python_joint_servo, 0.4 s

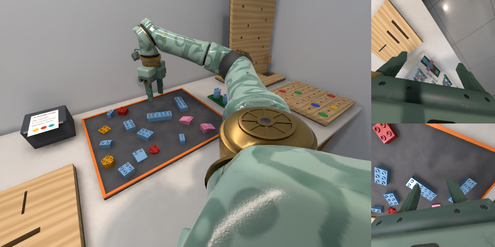R joints 103 86 -69 88 -138 129 -37, 483 -574 84, 1 -1 -100, -13 -99 1, 58. L joints 151 29 -100 98 164 -116 106, 511 110 236, 1 0 -100, 0 100 0, 110. Torso joints 111. Base. Head -73 39. Camera 207 -82 388, 23 -74 -64, -96 -29 0
right.servo_j([1.801, 1.508, -1.196, 1.543, -2.402, 2.246, -0.646])
right.gripper.move(0.058)
left.servo_j([2.638, 0.499, -1.749, 1.708, 2.854, -2.025, 1.857])
left.gripper.move(0.110)
torso.move(0.111)
base.move(0.000, 0.000, 0.000)
head.move(-1.273, 0.688)

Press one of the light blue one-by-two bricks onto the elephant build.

right.servo_j([1.889, 1.227, -1.306, 1.342, -2.428, 2.204, -0.709])
left.servo_j([2.631, 0.499, -1.749, 1.708, 2.850, -2.022, 1.855])
torso.move(0.112)
